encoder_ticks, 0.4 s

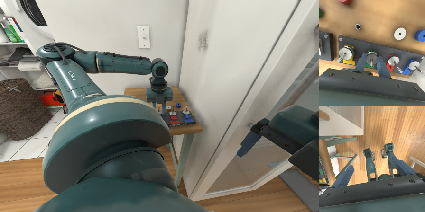R joints 111 5 -77 105 -66 98 -76, 283 56 167, 0 0 -100, 0 -100 0, 110. L joints 55 119 -56 131 104 -82 89, 237 443 50, 0 0 -100, 95 -30 0, 31. Torso joints 254. Base. Head 65 36. Camera 67 79 378, 34 73 -59, 90 -43 0
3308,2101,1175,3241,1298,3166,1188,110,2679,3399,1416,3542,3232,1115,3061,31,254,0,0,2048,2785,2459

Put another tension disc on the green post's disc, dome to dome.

3308,2101,1175,3241,1298,3166,1188,110,2679,3399,1417,3541,3233,1113,3061,43,254,0,0,2048,2784,2459
